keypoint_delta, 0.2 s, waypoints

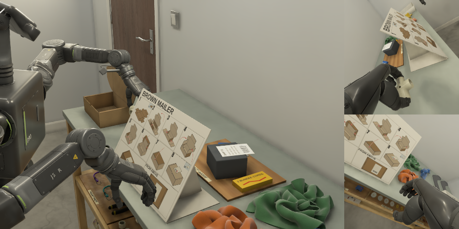R -110 614 876, 0 100 1, 93 0 37, 50, tips 15 14 124, 21 79 125, 4 79 126, -13 80 122, -27 82 109. L -146 618 1493, 1 100 0, -74 1 67, 50, tips 15 -13 124, 20 -78 125, 4 -79 125, -12 -73 121, -28 -75 110. Base. Camera 1571, 0 39 92, 100 1 0

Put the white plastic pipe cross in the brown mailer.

R500500500499500499499500499t500499500i500500500m500499500r500500500l500500500 L447496520506500482493500514t501488499i500509499m500506499r500500500l500500500 B500500500
